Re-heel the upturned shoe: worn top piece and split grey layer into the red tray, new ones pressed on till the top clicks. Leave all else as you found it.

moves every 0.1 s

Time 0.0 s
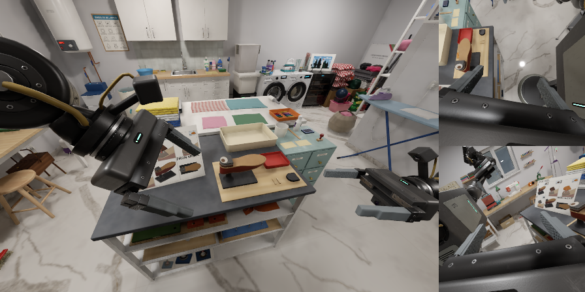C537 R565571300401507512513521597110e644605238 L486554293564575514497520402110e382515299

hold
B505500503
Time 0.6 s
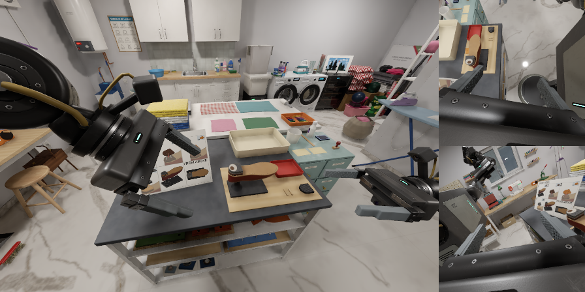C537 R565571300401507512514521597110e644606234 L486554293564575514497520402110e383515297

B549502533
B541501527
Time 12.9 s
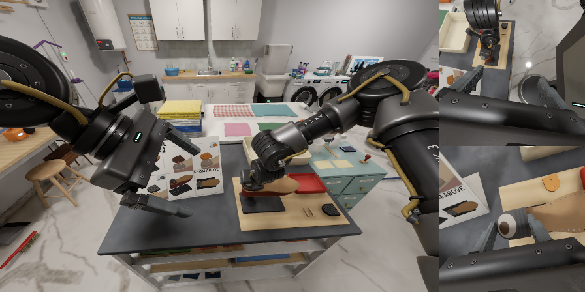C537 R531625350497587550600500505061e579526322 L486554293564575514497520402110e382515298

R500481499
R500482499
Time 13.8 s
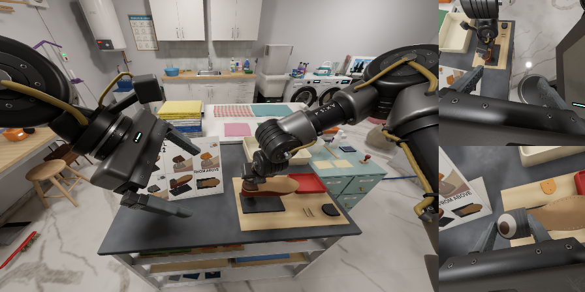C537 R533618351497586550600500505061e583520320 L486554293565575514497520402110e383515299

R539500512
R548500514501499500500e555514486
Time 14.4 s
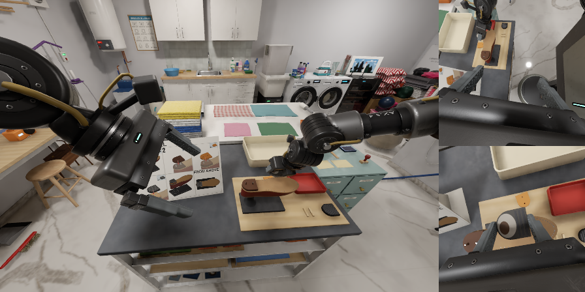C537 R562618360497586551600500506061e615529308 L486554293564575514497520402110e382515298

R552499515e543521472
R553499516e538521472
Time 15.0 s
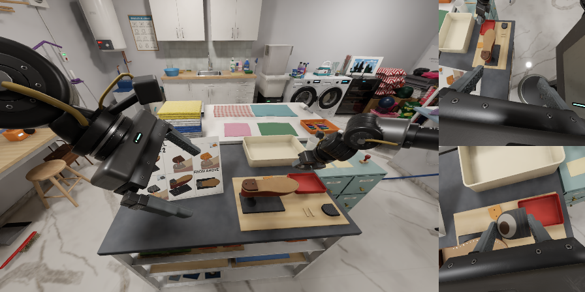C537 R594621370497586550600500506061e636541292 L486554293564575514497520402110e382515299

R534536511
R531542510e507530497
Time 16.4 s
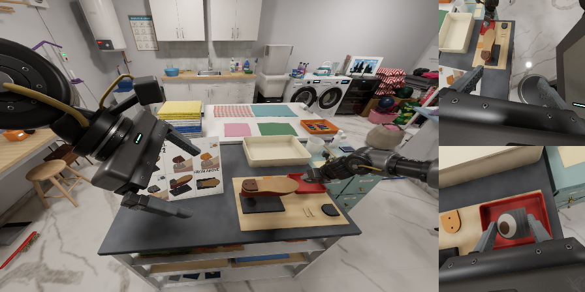C537 R616653376497586551600500505061e638559292 L486554293564575514497520402110e382515299

R500526503
R500525503
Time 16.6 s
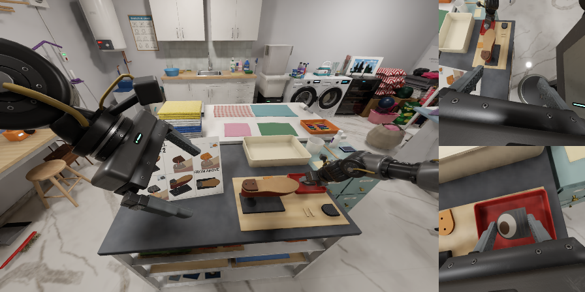C537 R616659377497587550600500505061e636562293 L486554293564575514497520402110e382515299

R500520501
R499512500
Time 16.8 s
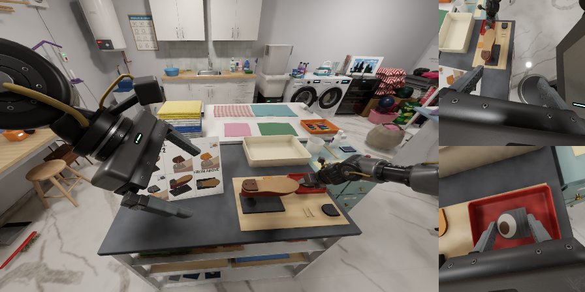C537 R616663377497587550600500505061e635565295 L486554293564575514497520402110e382515298

hold
R500501499
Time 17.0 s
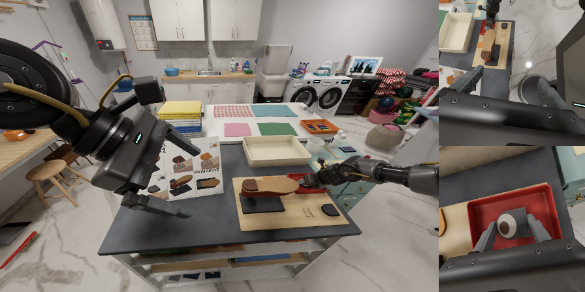C537 R616663377497586550600500505061e635565295 L486554293564575514497520402110e382515299

hold
hold
hold
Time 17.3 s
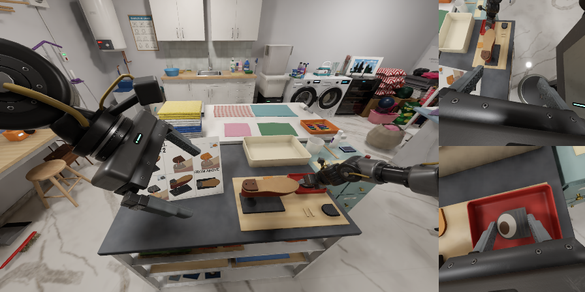C537 R616663377497586550600500505061e635566295 L486554293565575514497520402110e382515299

R500501500500500500510
R500501500500500500509
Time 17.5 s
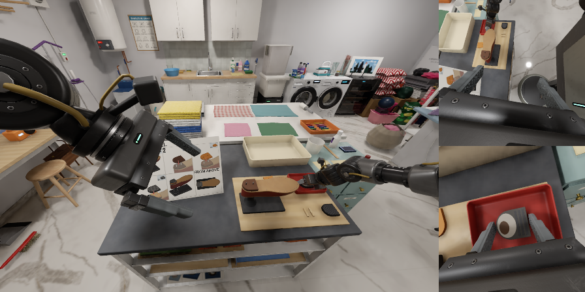C537 R616663377497586550600500505071e635566295 L486554293564575514497520402110e382515299

hold
hold
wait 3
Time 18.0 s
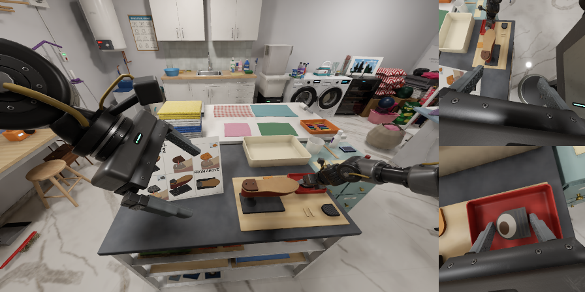C537 R616663377497586550600500505070e635566295 L486554293564575514497520402110e382515299

hold
R499489500500499500500
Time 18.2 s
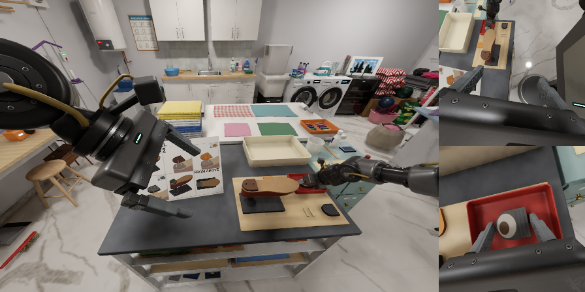C537 R616663377497586550600500506070e635566295 L486554293564575514497520402110e382515299

R497479500500497500518
R490474501499490500500
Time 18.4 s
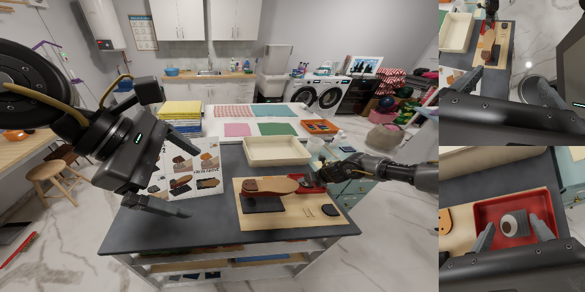C537 R615658377496586550600500509070e636563294 L486554293564575514497520402110e382515299

R481476502499482500500
R470483504499473500500
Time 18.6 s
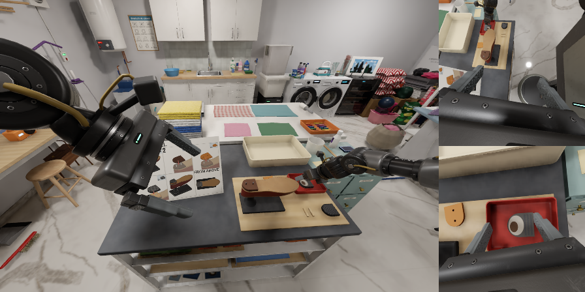C537 R610653378488587548597500524088e636561294 L486554293564575514497520402110e382515299

R463492505498466499500
R460495505498463499500
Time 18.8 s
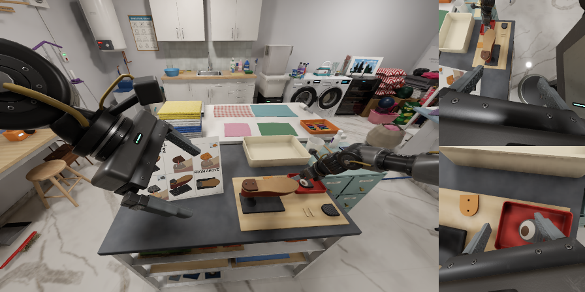C537 R602652379477588543587499548088e634559297 L486554293564575514497520402110e382515299

R460495504498462499500
R460495503498461499500
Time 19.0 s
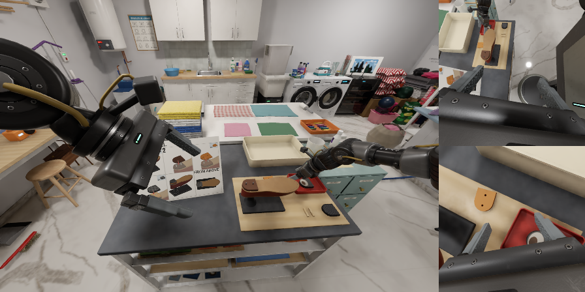C537 R594651380467588533571500571088e630558301 L486554293564575514497520402110e382515299

R461495503498461498500e468498529
R462496502499462498500e464500528
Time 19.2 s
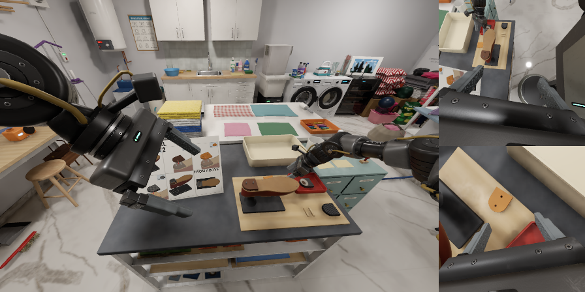C537 R586648381460589522548500588088e623556307 L486553293564575514497520402110e382514298

R464498502499463498500e459501530
R465504502499462498500e449504532
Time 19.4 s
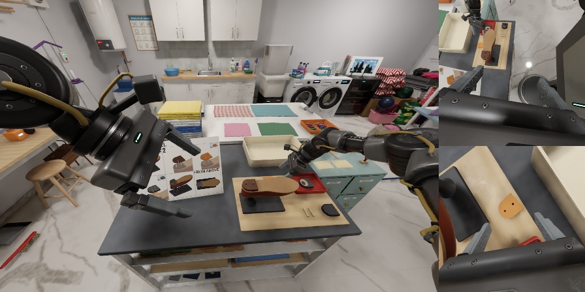C537 R578650381457590510522500597088e615557313 L486554293564575514497520402110e382515299

R469513501499463498500
R474514502500469499500
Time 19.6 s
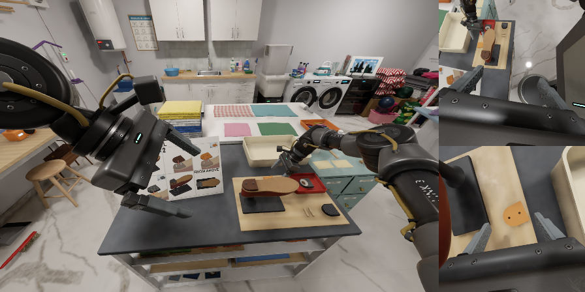C537 R572652382457590498496500600088e604559320 L486554293564575514497520402110e382515299

R480512502500475499500
R490507500500486499500
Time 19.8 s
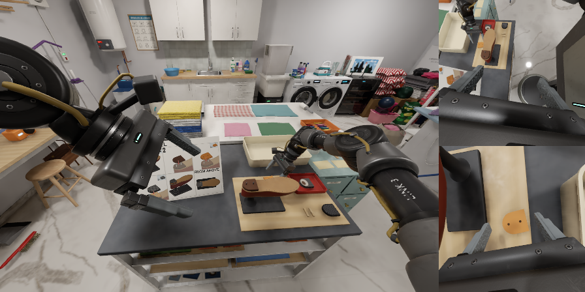C537 R568655382458590491480501598088e594562324 L486554293564575514497520402110e383515298

hold
R501500499
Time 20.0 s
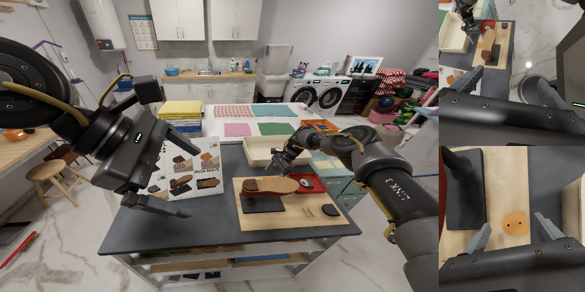C537 R568655382459591491479500598088e592563325 L486554293564575514497520402110e383515299

hold
hold
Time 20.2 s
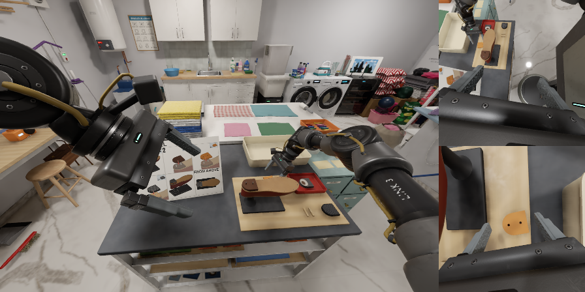C537 R568655382459591491479500598088e591563325 L486554293564575514497520402110e382515299

R500507501500500500486
R501515501
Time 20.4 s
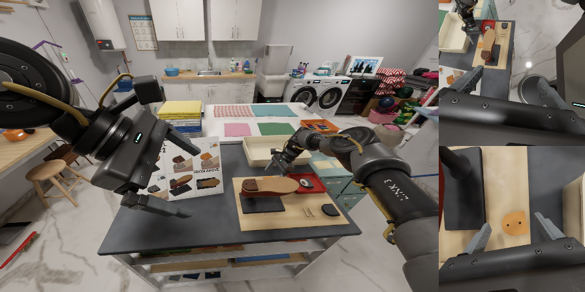C537 R568657382459591491479500598088e591564325 L486554293564575514497520402110e382515299

R502520500501501500500
R502519501
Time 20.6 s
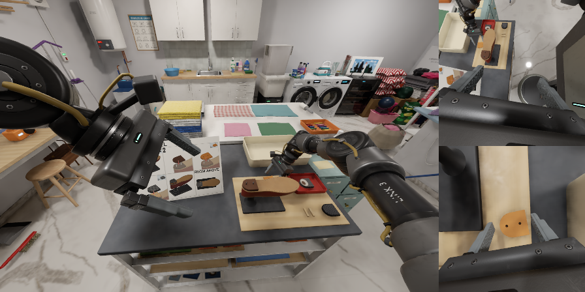C537 R569661382459591492480500598074e591567325 L486554293565575514497520402110e382515298

R502515500
R500509500
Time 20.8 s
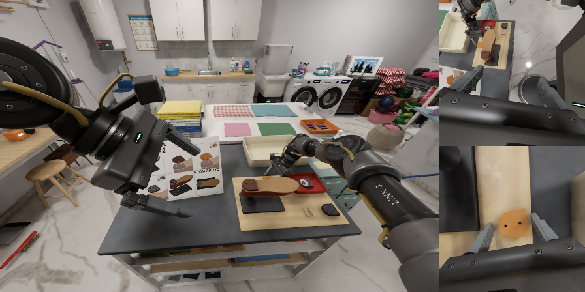C537 R569664382458591492480500598074e589570325 L486554293564575514497520402110e382515298

R500504500
hold
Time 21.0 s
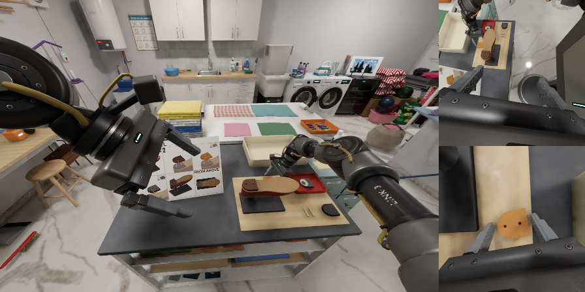C537 R569664382459591492480499598074e589571325 L486554293564575514497520402110e382515298

R500500500
R500500500500500500460
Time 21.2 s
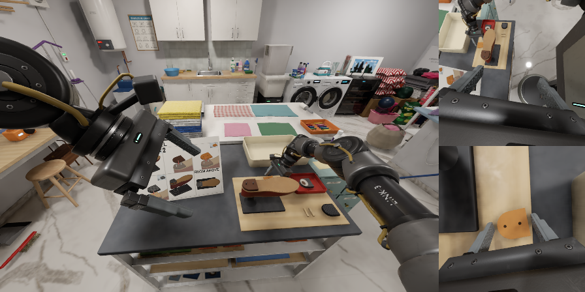C537 R569664382459591492480499598074e589571325 L486554293564575514497520402110e382515299

R500500500500500500460
R500500500500500500460
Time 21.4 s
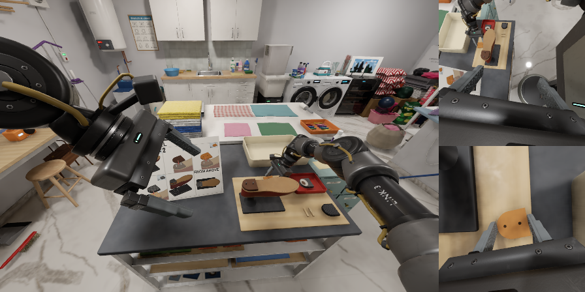C537 R569665382459591492480499598061e589571325 L486554293564575514497520402110e382515299

R500500500500500500490
R500500500500500500490
R500500500500500500490
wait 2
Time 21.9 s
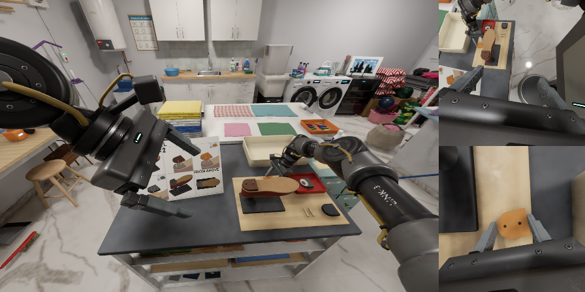C537 R569665382459591492480500598061e589571325 L486554293564575514497520402110e382515299

hold
hold
R500488500
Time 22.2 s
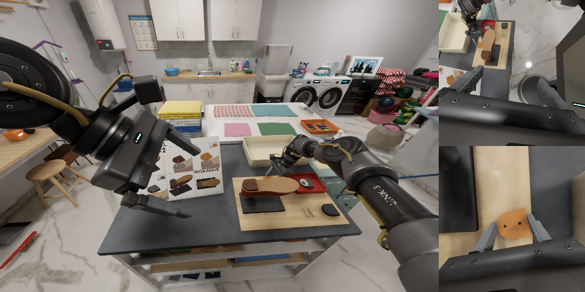C537 R569664382459591492480500598061e589571325 L486554293564575514497520402110e382515299

R500474500
R500458500
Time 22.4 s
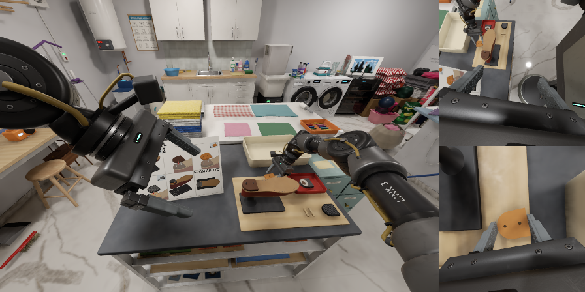C537 R569658382459591492480499598061e591567325 L486554293564575514497520402110e382515298

R499447498
R499441499
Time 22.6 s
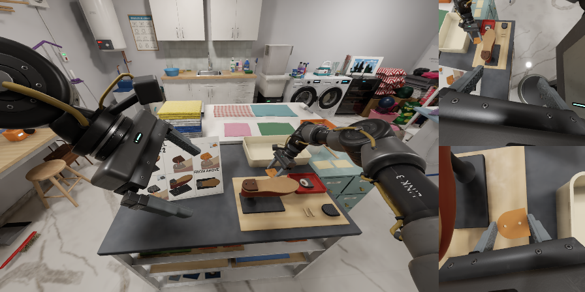C537 R569646382459591493480499598061e594558324 L486554293564575514497520402110e382515299

R499441499
R500442499499500500500
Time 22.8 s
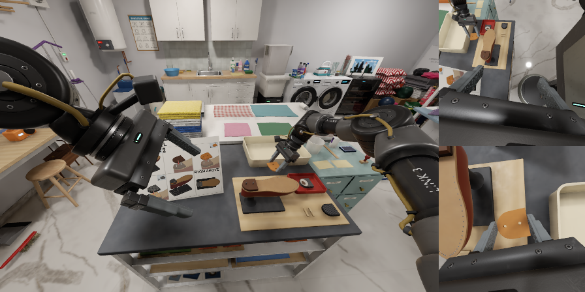C537 R569634382459591493480499598061e596548323 L486554293565575514497520402110e382515299

R498445498499502500500
R492454492499510500500
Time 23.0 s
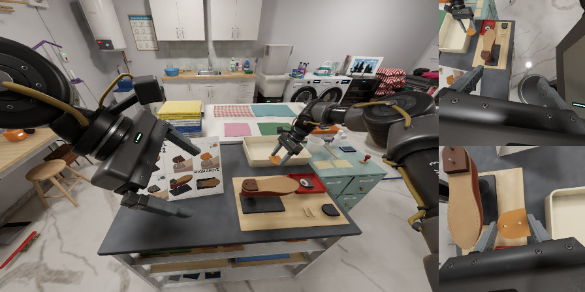C537 R568623382458591493483499599061e598540321 L486554293565575514497520402110e382515298

R485467485499519500500
R477482476500528500500e545493475
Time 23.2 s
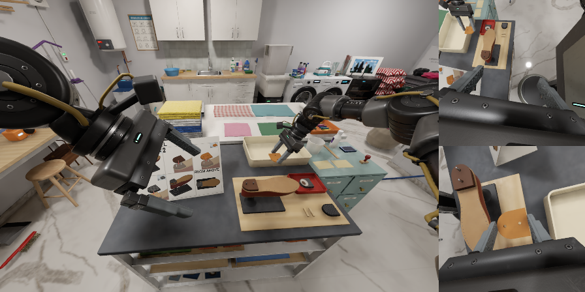C537 R564617378458591500499500600061e604535317 L486554293565575514497520402110e383515298

R471492470500534500500
R468497467501537500500
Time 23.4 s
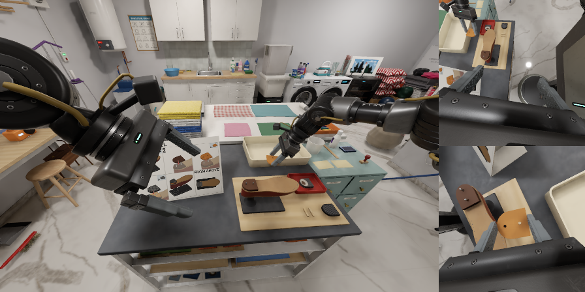C537 R558616372460591511525500597061e613535312 L486554293564575514497520402110e382515299

R467499466500538501500
R466500465500539501500
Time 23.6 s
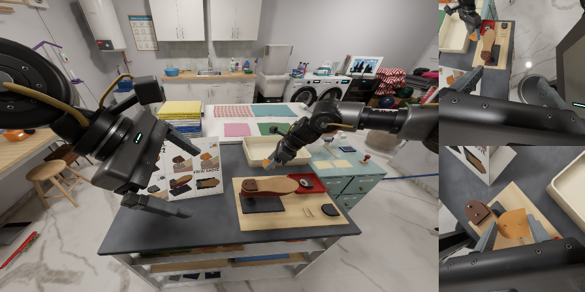C537 R551616364464591522551499586061e618537308 L486554293564575514497520402110e382515299

R467500465500538501500
R468500465500538500500e476486513
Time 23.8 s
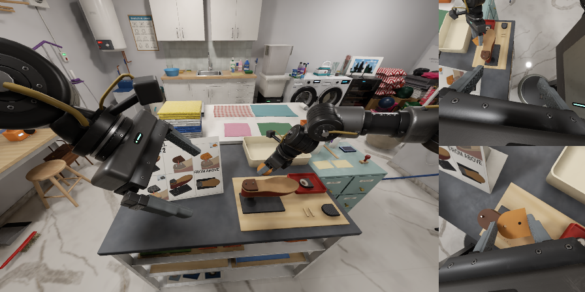C537 R544616357471591531572499569061e618537308 L486554293564575514497520402110e382515299

R469501466499538500500
R471503467500538500500
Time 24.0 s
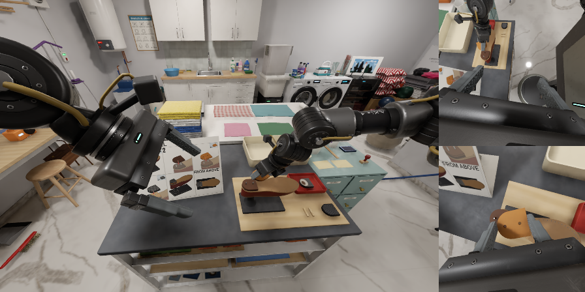C537 R537616350481591538588500547061e610532313 L486554293564575514497520402110e382515299

R474506470500537500500
R482511479500532500500
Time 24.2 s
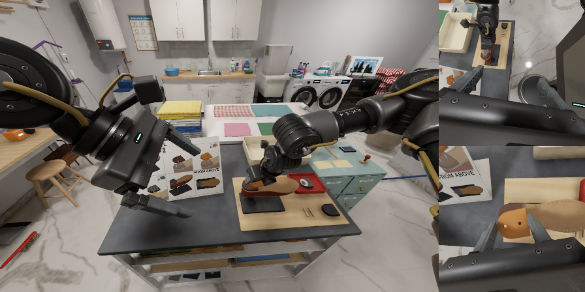C537 R533618344490590542597500523061e597529318 L486554293564575514497520402110e382515299

R490514488500525500500
R497510494499514500500
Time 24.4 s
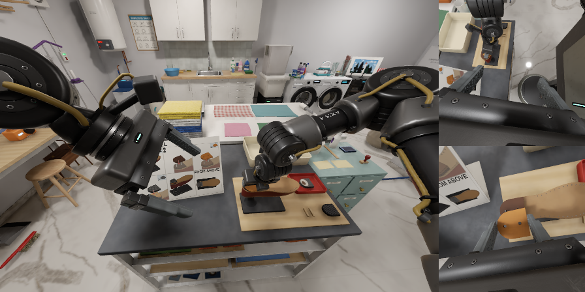C537 R531621342497590543600500507061e587528322 L486554293565575514497520402110e383515299

R501504498499505500500
R502500499500501500500
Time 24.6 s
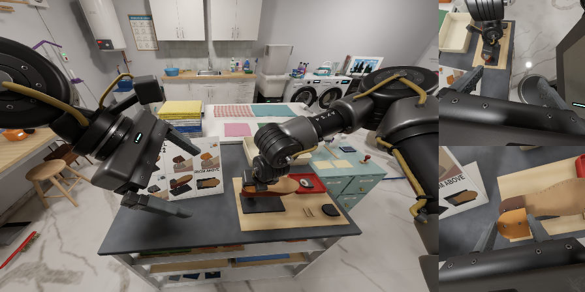C537 R531621342498591542600500505061e584528322 L486554293564575514497520402110e382515298

R501500499
Re499496499
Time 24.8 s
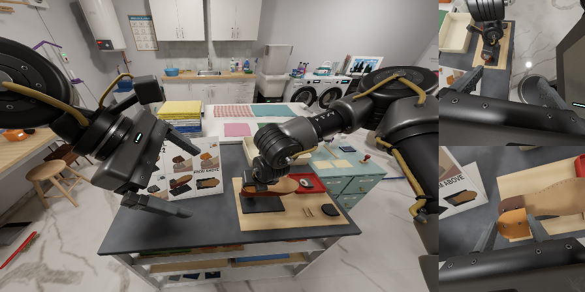C537 R531621342498590543600499505061e583528322 L486554293564575514497520402110e382515299

hold
hold
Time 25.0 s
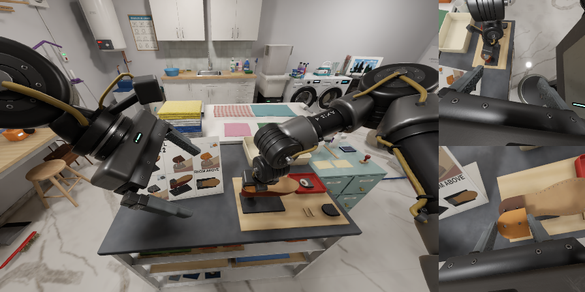C537 R531621342498590543600499506061e583527322 L486554293565575514497520402110e383515299

hold
R501501506
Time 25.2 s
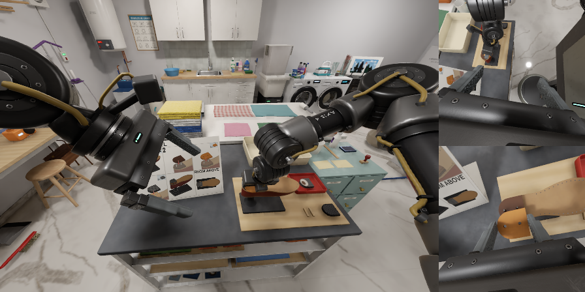C537 R531621342498590543600499506061e583527322 L486554293564575514497520402110e382515299

R500502513
R499504518
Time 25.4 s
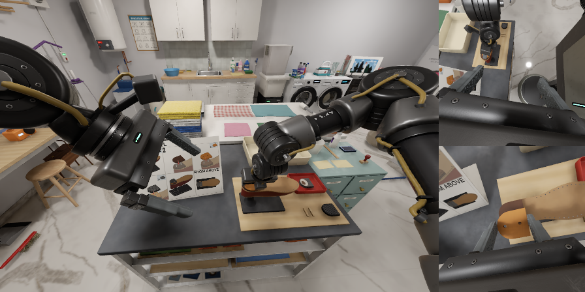C537 R531622346498591542600499506061e584528322 L486554293564575514497520402110e382515299

R499505519
R500506514500501500500
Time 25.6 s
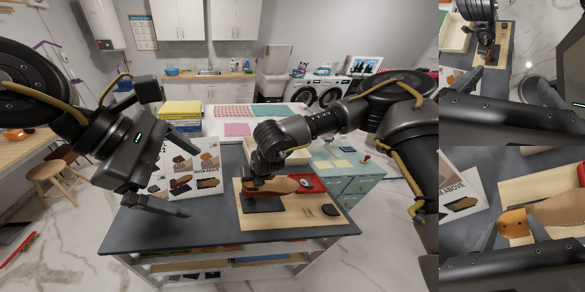C537 R531623349498591542600499505061e585530323 L486554293564575514497520402110e382515298

R500508507
R500509502
